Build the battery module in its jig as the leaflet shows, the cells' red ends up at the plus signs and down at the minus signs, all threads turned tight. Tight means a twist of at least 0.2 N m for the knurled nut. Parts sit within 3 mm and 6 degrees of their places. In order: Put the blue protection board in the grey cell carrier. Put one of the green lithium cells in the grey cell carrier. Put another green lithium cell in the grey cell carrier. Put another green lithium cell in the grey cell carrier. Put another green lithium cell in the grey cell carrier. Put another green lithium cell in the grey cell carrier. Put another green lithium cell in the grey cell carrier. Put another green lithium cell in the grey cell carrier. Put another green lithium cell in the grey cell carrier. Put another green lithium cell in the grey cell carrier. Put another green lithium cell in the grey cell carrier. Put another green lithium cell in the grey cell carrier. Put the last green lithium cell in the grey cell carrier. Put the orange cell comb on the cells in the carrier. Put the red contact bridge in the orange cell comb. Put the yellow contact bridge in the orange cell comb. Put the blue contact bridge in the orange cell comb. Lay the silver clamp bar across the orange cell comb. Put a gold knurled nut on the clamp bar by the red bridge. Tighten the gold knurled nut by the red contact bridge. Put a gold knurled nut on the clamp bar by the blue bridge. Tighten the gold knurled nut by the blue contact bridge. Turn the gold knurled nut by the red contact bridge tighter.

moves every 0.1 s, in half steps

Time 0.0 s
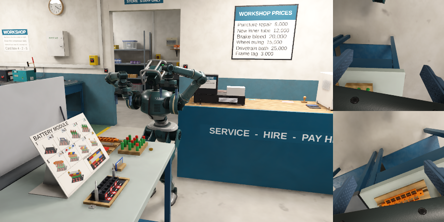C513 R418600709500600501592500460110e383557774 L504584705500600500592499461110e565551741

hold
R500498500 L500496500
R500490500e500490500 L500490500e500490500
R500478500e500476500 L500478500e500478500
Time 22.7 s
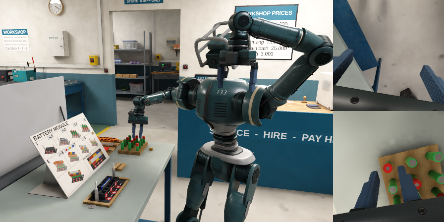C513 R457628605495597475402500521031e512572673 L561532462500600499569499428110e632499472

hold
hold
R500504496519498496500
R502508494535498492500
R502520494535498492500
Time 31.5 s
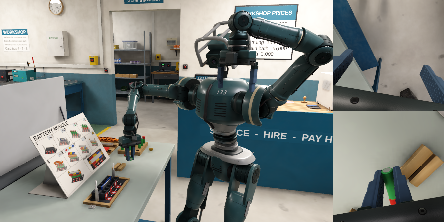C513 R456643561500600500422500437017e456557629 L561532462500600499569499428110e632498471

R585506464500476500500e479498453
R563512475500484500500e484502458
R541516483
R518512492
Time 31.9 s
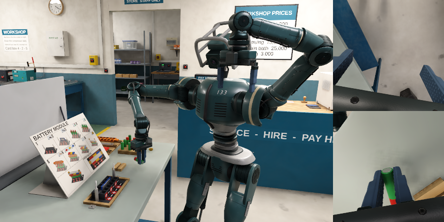C513 R469645555500600500430500428017e453558620 L561532462500600499569499428110e632499472

R505504498
hold
hold
R500516500500498500500
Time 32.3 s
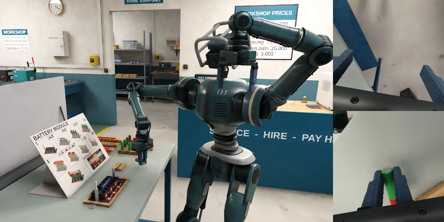C513 R470646555500600500430500428017e453558620 L561532462500600499569499428110e632499472

R500532500
R500534500
R498524499500500500516
R500512500
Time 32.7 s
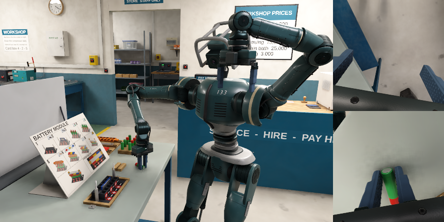C513 R470652555500600500431500428027e452561618 L561532462500600499569499428110e632499472

hold
hold
hold
hold
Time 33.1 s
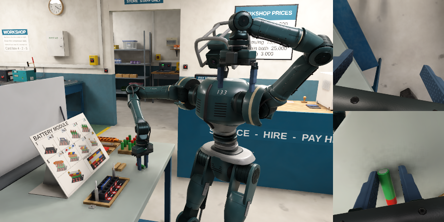C513 R470652555500600500431500428033e452561618 L561532462500600499569499428110e632499472

hold
hold
R500478500
R499458502500504500500
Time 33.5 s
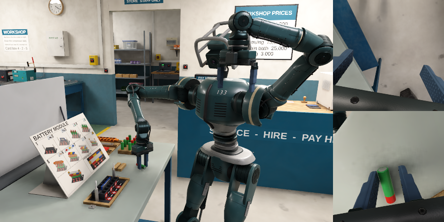C513 R470649555500600500431500428033e452560618 L561532462500600499569499428110e632499472

R496456505503520503500
R492468510507540505500
R491482514512566507500e496492488
R490490515516584508500e493492478
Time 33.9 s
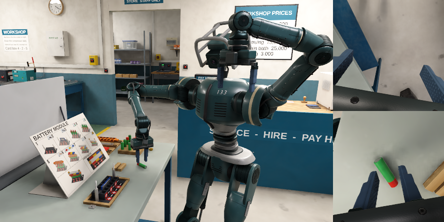C513 R469643557497600508409500458033e452558620 L561532462500600499569499428110e632499472

R492494516519592505500
R494496517521596502500
R496500516522596498500
R497500514521596495500
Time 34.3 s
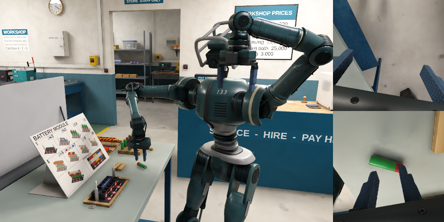C513 R467643560507597523404501527033e451558616 L561532462500600499569499428110e632498471

R499500515520596493500e499500502
R499498513518594487500
R499498508515594484500
R499500508513594483500
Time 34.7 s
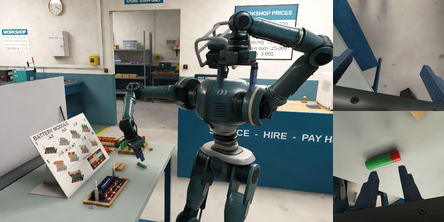C513 R467642563533592521445500584033e452559618 L561532462500600499569499428110e632499472

R499500504509596482500
R497498501506594479500
R496498500500592478500e524502561
R494498500498594478500
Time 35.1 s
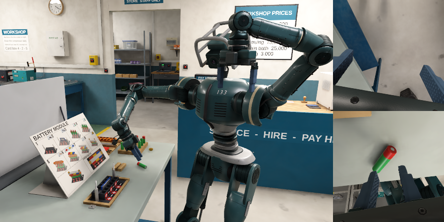C513 R467642563552585493513501599033e456561629 L561532462500600499569499428110e632499471

R492498499495592479500
R488500498492586482500
R487500501492568486500
R488498504493544491500
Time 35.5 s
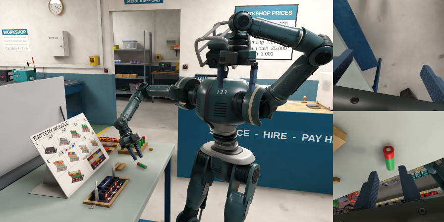C513 R464642563548578459565500576033e464561643 L561532462500600499569499428110e632498471

R492498503495522496500
hold
hold
R507518503500502500500
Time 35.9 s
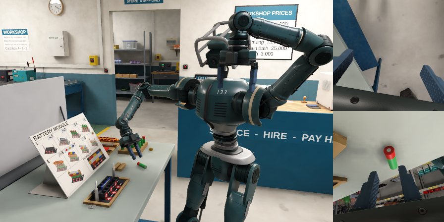C513 R463642563546577455569500572033e466561646 L561532462500600499569499428110e632498471

R512534507
R510540506
R504538501
R500526500
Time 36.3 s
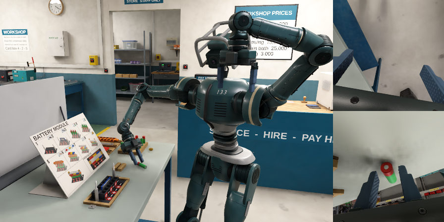C513 R465650564546576455570500571033e465562644 L561532462500600499569499428110e632498471

hold
hold
R500498500500500500467
hold
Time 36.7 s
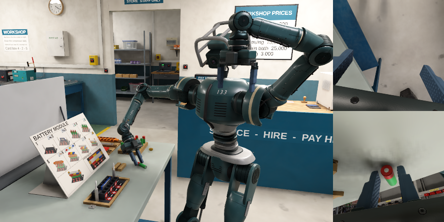C513 R465651564546576455570500571024e464563644 L561532462500600499569499428110e632498471

hold
hold
hold
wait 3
R498482493501500503500
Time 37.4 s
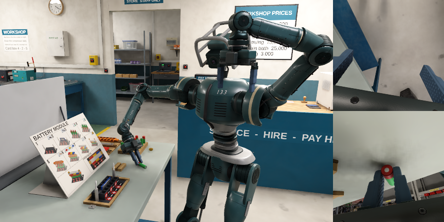C513 R465651564546577455570500571017e464563644 L561532462500600499569499428110e632498471

R494462483504500506500
R486456458516496515500
R479460436527490525500e461486444
R474466423535486537500e446478411
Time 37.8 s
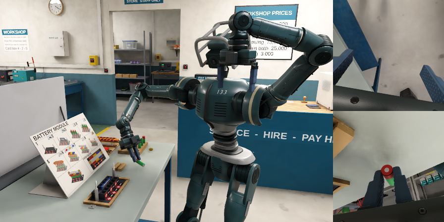C513 R462642556538586465567500574017e461561639 L561532462500600499569499428110e632498471

R471474425539486545500
R467478423539486549500
R465480422537486549500
R465478418536486550500
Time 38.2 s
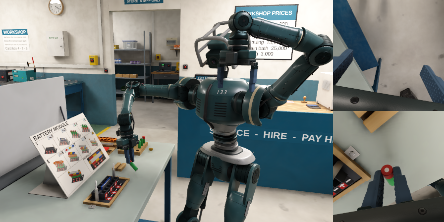C513 R455637539508600495558499581017e451555612 L561532462500600499569499428110e632498471

R467478419536484552500
R465476418533484553500e513466338
R465476418531484553500
R465474414530484555500
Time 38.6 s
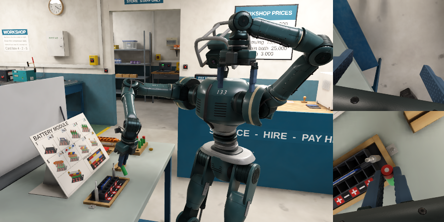C513 R447632522468593519549499587017e453548578 L561532462500600499569499428110e632498472

R468476415528484556500
R468478415525484552500
R471482418520486544500
R480494435513492528500
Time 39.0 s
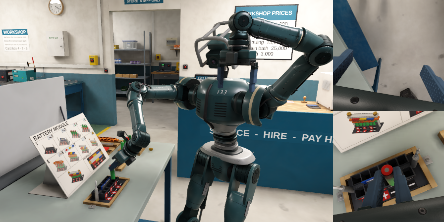C513 R440627503434570529540499592017e466550551 L561532462500600499569499428110e632498471

R487506454507496516500
R493508480
R498504495
R500502500498498499500
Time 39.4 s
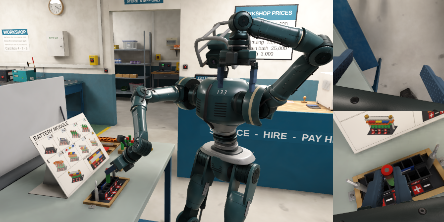C513 R439628497429564530538499593017e471554545 L561532462500600499569499428110e632498471

hold
R500500500
R500502500
R498518499
